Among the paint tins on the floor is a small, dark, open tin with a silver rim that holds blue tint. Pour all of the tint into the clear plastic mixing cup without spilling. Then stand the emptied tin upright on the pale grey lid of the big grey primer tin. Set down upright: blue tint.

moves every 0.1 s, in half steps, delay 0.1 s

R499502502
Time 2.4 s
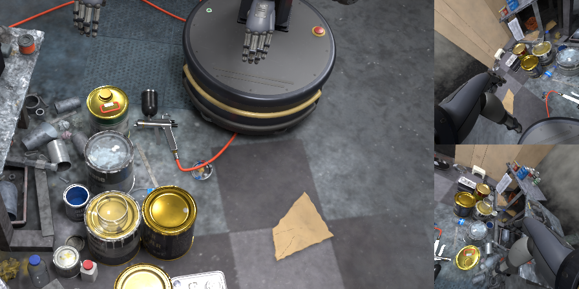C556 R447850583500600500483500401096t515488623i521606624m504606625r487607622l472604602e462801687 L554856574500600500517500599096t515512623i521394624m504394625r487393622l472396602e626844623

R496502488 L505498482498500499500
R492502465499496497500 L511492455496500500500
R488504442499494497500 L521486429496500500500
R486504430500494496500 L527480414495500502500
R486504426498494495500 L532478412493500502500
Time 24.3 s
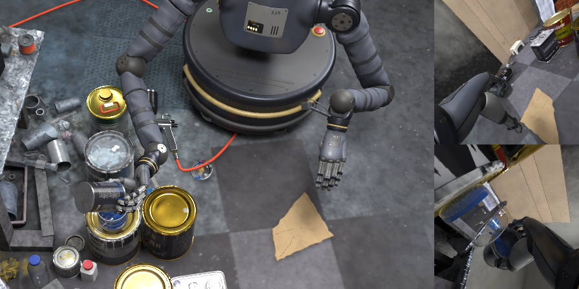C556 R463914478418463456547501412072t515506624i521592625m504593625r488586622l472588609e469917597 L615927514496597475517526595096t515512623i521394624m504394625r487393622l472396602e673930595

hold
hold
hold
hold
hold
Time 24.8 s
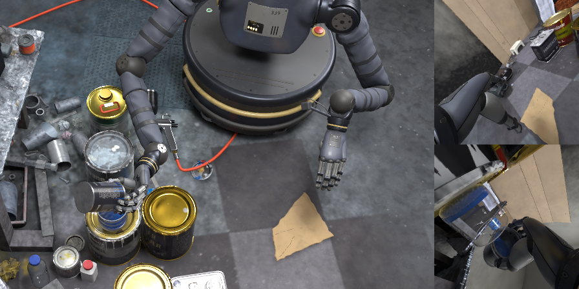C556 R463914478418463456547501412072t515506624i521592625m504593625r488586622l472588609e469917597 L615927514496597475517526595096t515512623i521394624m504394625r487393622l472396602e673930595

hold
hold
hold
hold
hold
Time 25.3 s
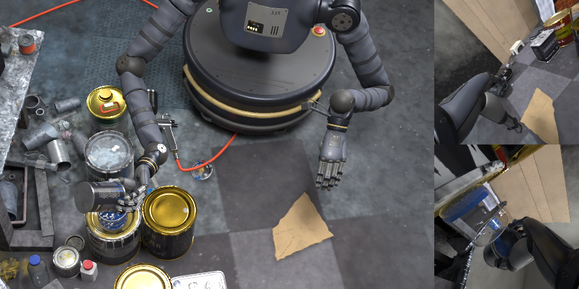C556 R463914478418463456547501412072t515506624i521592625m504593625r488586622l472588609e469917597 L615927514496597475517526595096t515512623i521394624m504394625r487393622l472396602e673930595

hold
hold
hold
hold
hold
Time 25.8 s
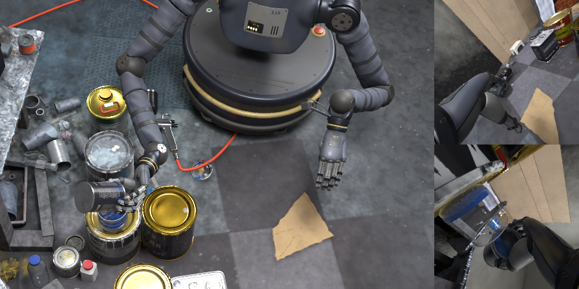C556 R463914478418463456547501412072t515506624i521592625m504593625r488586622l472588609e469917597 L615927514496597475517526595096t515512623i521394624m504394625r487393622l472396602e673930595

hold
hold
hold
hold
hold
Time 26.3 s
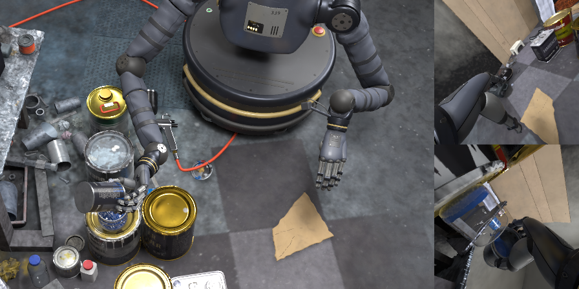C556 R463914478418463456547501412072t515506624i521592625m504593625r488586622l472588609e469917597 L615927514496597475517526595096t515512623i521394624m504394625r487393622l472396602e673930595

hold
hold
hold
hold
hold
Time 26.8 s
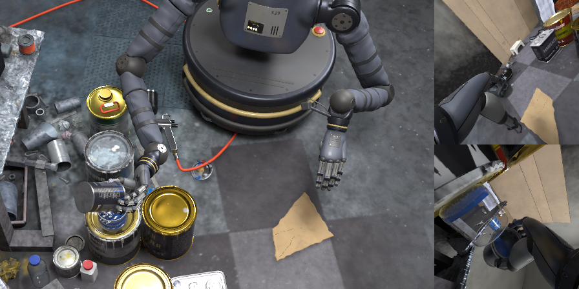C556 R463914478418463456547501412072t515506624i521592625m504593625r488586622l472588609e469917597 L615927514496597475517526595096t515512623i521394624m504394625r487393622l472396602e673930595

hold
hold
hold
hold
hold
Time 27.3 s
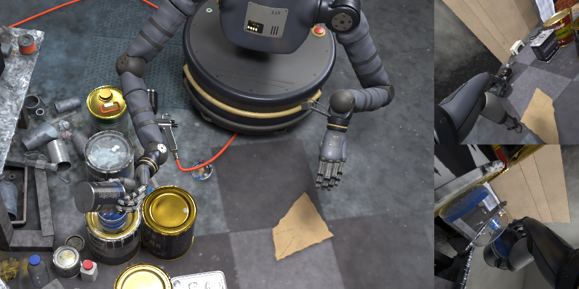C556 R463914478418463456547501412072t515506624i521592625m504593625r488586622l472588609e469917597 L615927514496597475517526595096t515512623i521394624m504394625r487393622l472396602e673930595

hold
hold
hold
hold
hold
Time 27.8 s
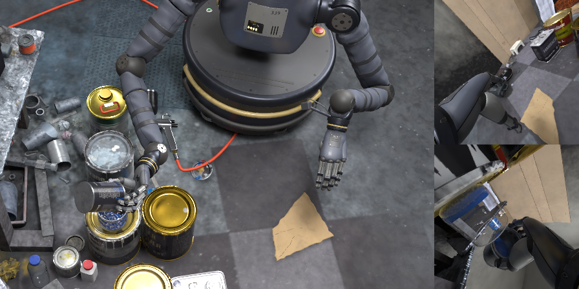C556 R463914478418463456547501412072t515506624i521592625m504593625r488586622l472588609e469917597 L615927514496597475517526595096t515512623i521394624m504394625r487393622l472396602e673930595

hold
hold
hold
hold
hold
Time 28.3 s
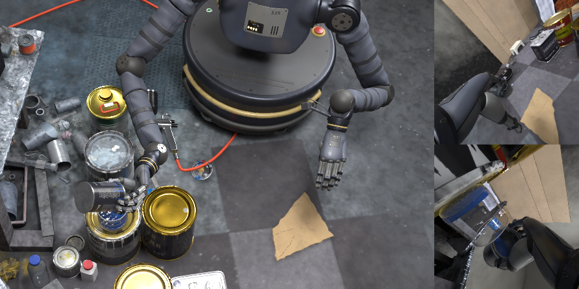C556 R463914478418463456547501412072t515506624i521592625m504593625r488586622l472588609e469917597 L615927514496597475517526595096t515512623i521394624m504394625r487393622l472396602e673930595

hold
hold
hold
hold
hold
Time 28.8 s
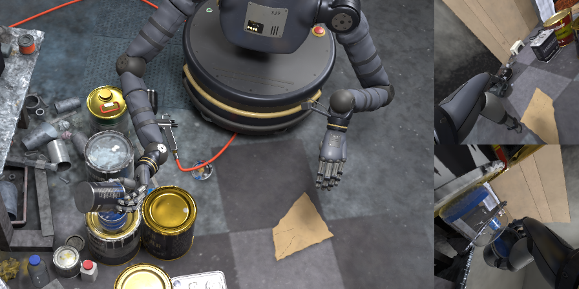C556 R463914478418463456547501412072t515506624i521592625m504593625r488586622l472588609e469917597 L615927514496597475517526595096t515512623i521394624m504394625r487393622l472396602e673930595

hold
hold
hold
hold
hold
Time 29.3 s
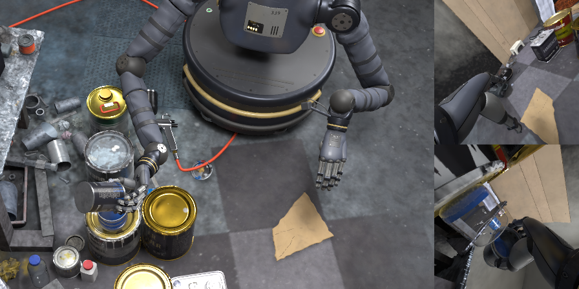C556 R463914478418463456547501412072t515506624i521592625m504593625r488586622l472588609e469917597 L615927514496597475517526595096t515512623i521394624m504394625r487393622l472396602e673930595

Rt501551486i500468497m499482498
hold
hold
hold
hold
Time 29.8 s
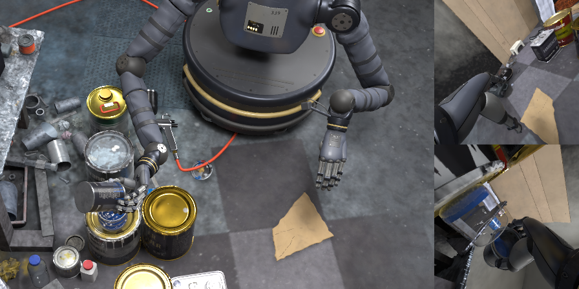C556 R463914478418463456547501412072t514505624i522592625m503592625r488586622l472588609e469917597 L615927514496597475517526595096t515512623i521394624m504394625r487393622l472396602e673930595

hold
hold
hold
Rt504551486i498469497
hold
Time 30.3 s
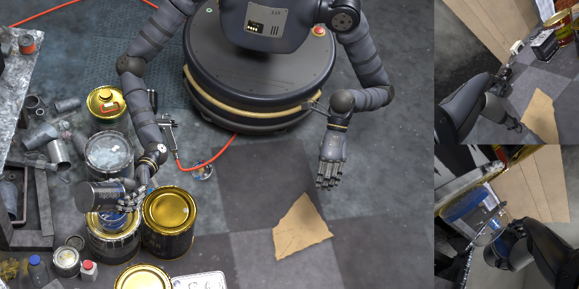C556 R463914478418463456547501412071t514505624i522592625m503592625r488586622l472588609e469917597 L615927514496597475517526595096t515512623i521394624m504394625r487393622l472396602e673930595

hold
hold
R496498500504500489500
R492494499511500478500
R489492496515502472500e493488497
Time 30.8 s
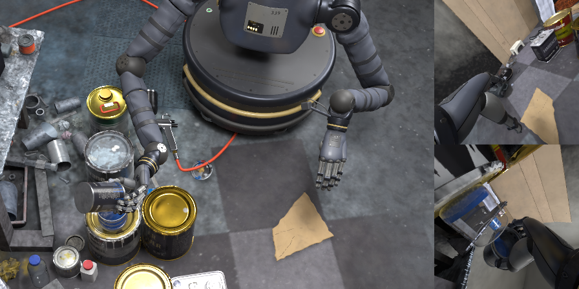C556 R463914478418463456547501412071t515506624i522592625m503592625r488586622l472588609e468917598 L615927514496597475517526595096t515512623i521394624m504394625r487393622l472396602e673930595

R490492494517502468500e492484493
R489492496516502465500e490484492
R487494495516500465500
R487496495516500465500
R487496495516502463500
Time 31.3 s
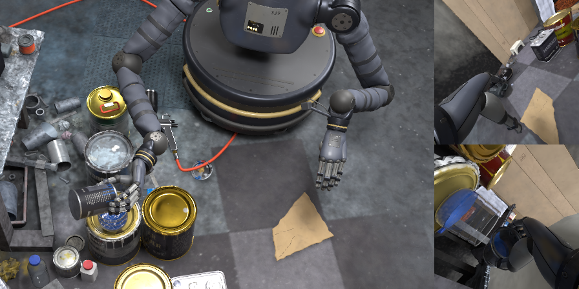C556 R460914477411498454546500411071t515506624i522592625m503592625r488586622l472588609e465913596 L615927514496597475517526595096t515512623i521394624m504394625r487393622l472396602e673930595

R487496495518502464500
R485496494517502466500
R479490494516502465500
R473484492516502463500t504551486i498468497m502483498
R472478494516502463500
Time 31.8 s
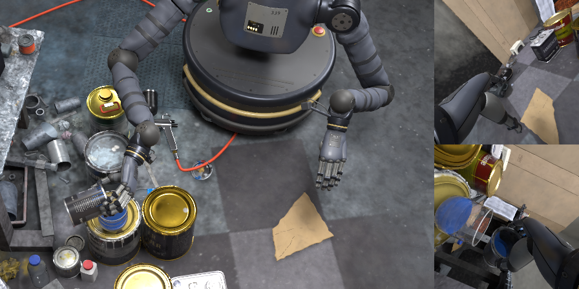C556 R456914475416533458545499411071t515506624i522592625m503592625r488586622l472588609e463906593 L615927514496597475517526595096t515512623i521394624m504394625r487393622l472396602e673930595

R470476499516502463500
R471474508516502465500
R472476517516502465500
R479480526514500463500
R482482536514500463500
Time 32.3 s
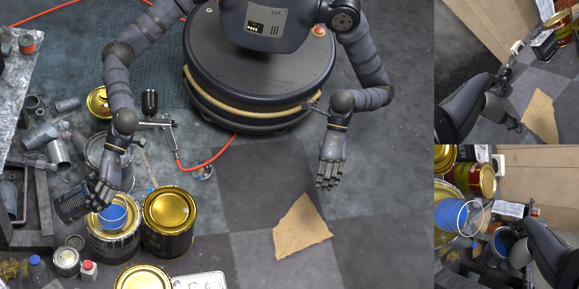C556 R449909476429561465543498410071t516506624i522592625m503592625r488586622l472588609e459897590 L615927514496597475517526595096t515512623i521394624m504394625r487393622l472396602e673930595

R485488550516502465500
R489494560516502465500
R494498571516502465500
R497504578516502463500
R501510586516502463500
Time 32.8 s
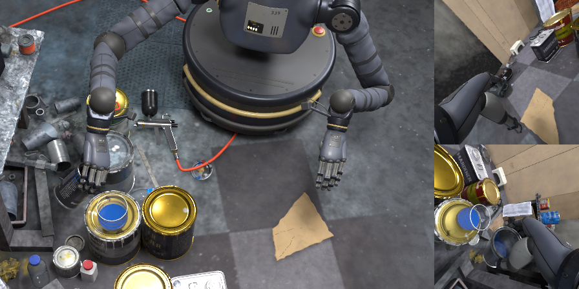C556 R446906490456587477541497409071t516506624i522592625m503592625r488586622l472588609e452893596 L615927514496597475517526595096t515512623i521394624m504394625r487393622l472396602e673930595

R505516592516502463500
R507522597516502463500e468504571
R511526599516502463500
R512530595516502465500
R515536589516502465500
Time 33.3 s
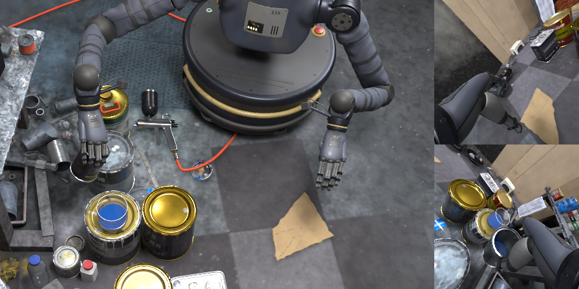C556 R449910512483598489539497408071t516506624i522592625m503592625r488586622l472588609e444894614 L615927514496597475517526595096t515512623i521394624m504394625r487393622l472396602e673930595

R513536578515502467500
R511536565513502471500
R509532549510502474500
R506530534509502478500
R504528523506502485500i498468497m503482498r500494499
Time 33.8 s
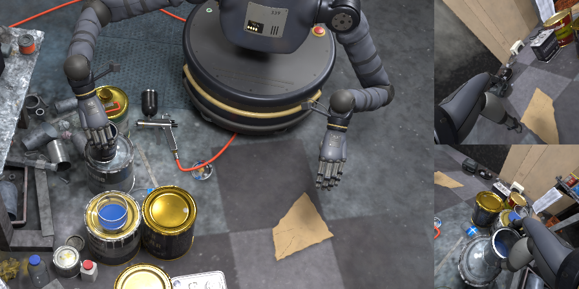C556 R454919534514599502536497407071t516506624i522592625m503592625r488586622l472588609e440894631 L615927514496597475517526595096t515512623i521394624m504394625r487393622l472396602e673930595

R504526519
R502516511503500499500
hold
Rr500496500
hold
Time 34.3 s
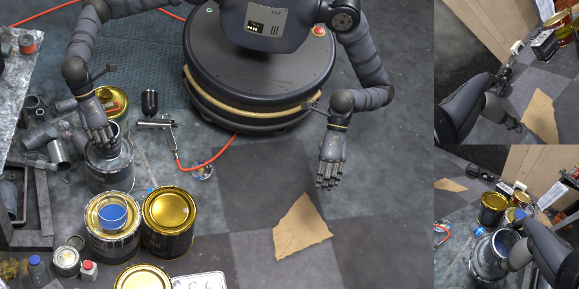C556 R455924538521598505536497407072t516505624i522592625m504592625r488586621l472588609e440895635 L615927514496597475517526595096t515512623i521394624m504394625r487393622l472396602e673930595

hold
Rr501494500
R499502502
hold
R499502502
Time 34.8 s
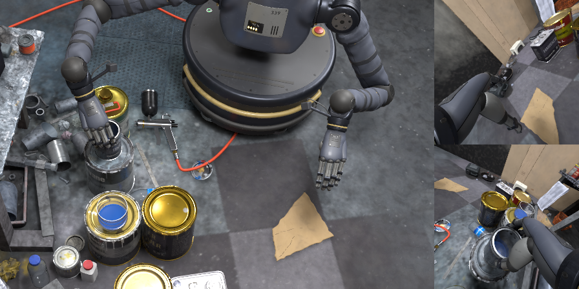C556 R455924538521598506536498407072t516505624i522592625m504592625r488586622l472588609e440895635 L615927514496597475517526595096t515512623i521394624m504394625r487393622l472396602e673930595

hold
hold
hold
hold
hold
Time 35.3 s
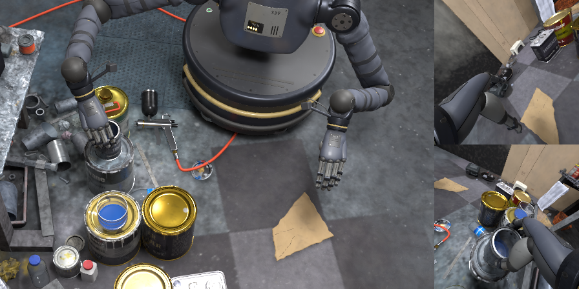C556 R455924538521598506536498407072t516505624i522592625m504592625r488586622l472588609e440895635 L615927514496597475517526595096t515512623i521394624m504394625r487393622l472396602e673930595

hold
R499504502
R499510502
R500512500
R500512500
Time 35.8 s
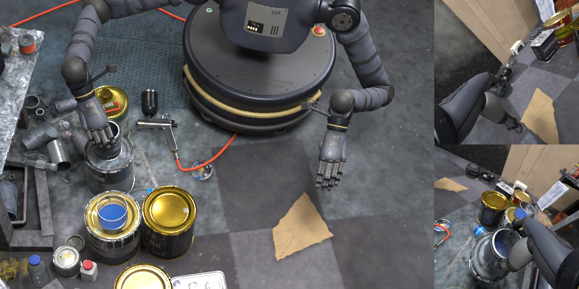C556 R455925538521598506536498407072t516505624i522592625m504592625r488586622l472588609e440895635 L615927514496597475517526595096t515512623i521394624m504394625r487393622l472396602e673930595

R499512502
R501514503
R501514503
R499502502
hold
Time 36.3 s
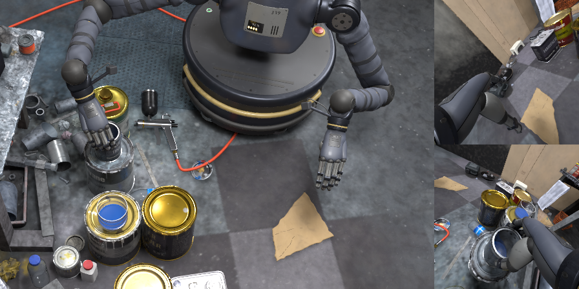C556 R455927538521598505535497407072t516505624i522592625m504592625r488586622l472588609e440896635 L616927514496597475517526595096t515512623i521394624m504394625r487393622l472396602e673930595

hold
hold
hold
hold
hold
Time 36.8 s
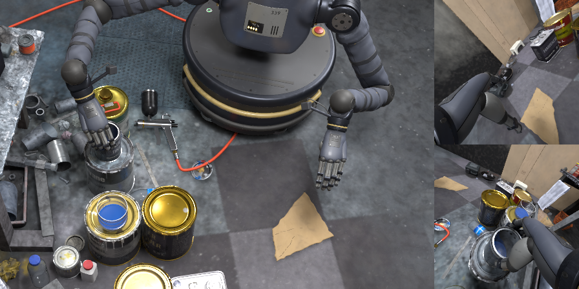C556 R455927538521598505536497407072t516505624i522592625m504592625r488586622l472588609e440896635 L615927514496597475517526595096t515512623i521394624m504394625r487393622l472396602e673930595

hold
Rt501528497i498484500m501491499r500497500
R501502503t500499500i500499500m500499500r500499500
Rt500499500i500501500m500501500r500502500l500502500
Rt500498500i500502500m500503500r500503500
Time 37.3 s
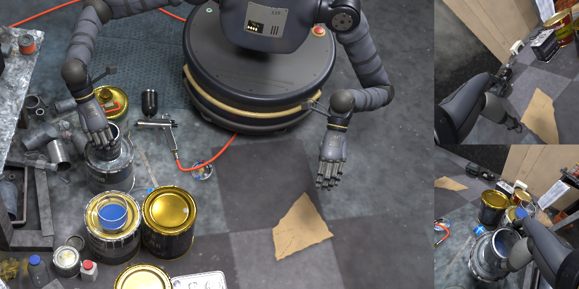C556 R455927538521598505536498407073t516504624i522593625m504593625r488586622l472588609e440896635 L615927514496597475517526595096t515512623i521394624m504394625r487393622l472396602e673930595

R500502500t500498499i500504500m500504500r500505500
Rt500491499i500507500m500508500r500508500l500507497
Rt500483498i500512499m500511500r500513500l500513494
Rt499488500i499509499r500511500l500511495
Rt499495500i499503500r500509500l500507497
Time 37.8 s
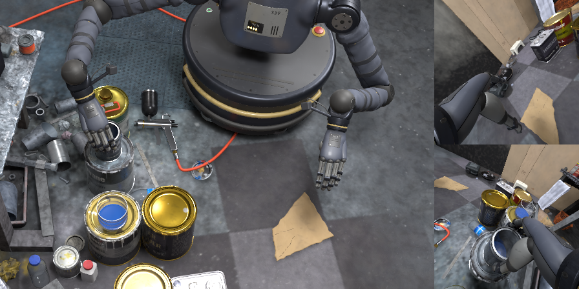C556 R455927538521598506536498407093t516494623i522602625m504602625r488595622l472596607e440896635 L615927514496597475517526595096t515512623i521394624m504394625r487393622l472396602e673930595

Rt500502501i499497501m500499500
R499488502t500503501
R499468502497500501500
R499444502495500507500
R500428500495500513500
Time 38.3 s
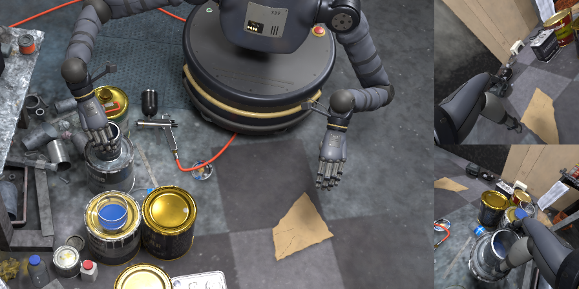C556 R455925538521598505536498407096t515489624i521604625m504604625r488604622l472601604e440895635 L615927514496597475517526595096t515512623i521394624m504394625r487393622l472396602e673930595

R502422501494500515500
R501426503495502513500
R499434502496502511500
R499442502
R501458503499500504500
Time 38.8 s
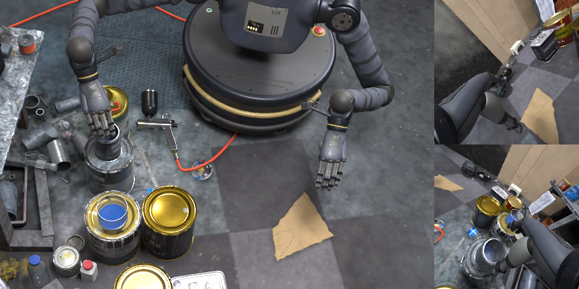C556 R454905538509600500535497406096t515490624i521603625m504604625r488604622l472601604e438888633 L615927514496597475517526595096t515512623i521394624m504394625r487393622l472396602e673930595

R501480503
hold
hold
hold
hold
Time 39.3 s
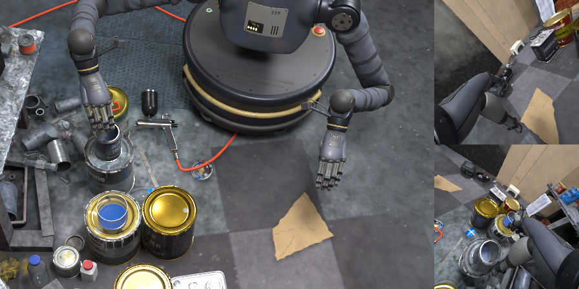C556 R454899538507600500535497406096t515490624i521603625m504604625r488604622l472601604e437886632 L615927514496597475517526595096t515512623i521394624m504394625r487393622l472396602e673930595

hold
hold
hold
hold
hold
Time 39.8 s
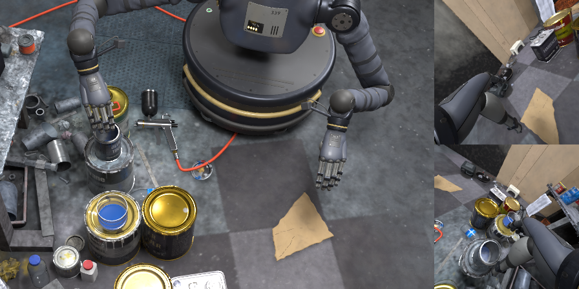C556 R454899538507600500535497406096t515490624i521603625m504604625r488604622l472601604e437886632 L615927514496597475517526595096t515512623i521394624m504394625r487393622l472396602e673930595

hold
hold
hold
hold
hold
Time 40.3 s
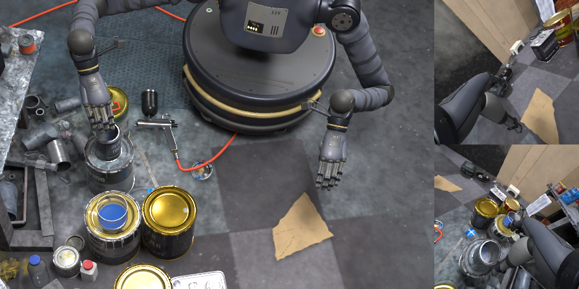C556 R454899538507600500535497406096t515490624i521603625m504604625r488604622l472601604e437886632 L615927514496597475517526595096t515512623i521394624m504394625r487393622l472396602e673930595

hold
hold
hold
hold
hold
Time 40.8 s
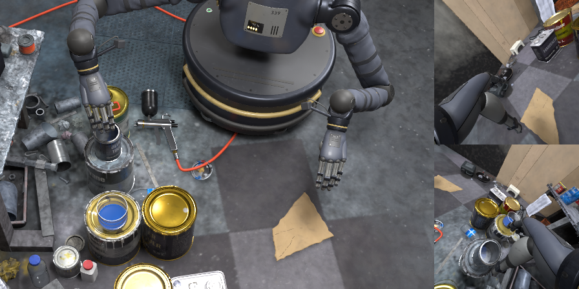C556 R454899538507600500535497406096t515490624i521603625m504604625r488604622l472601604e437886632 L615927514496597475517526595096t515512623i521394624m504394625r487393622l472396602e673930595

done
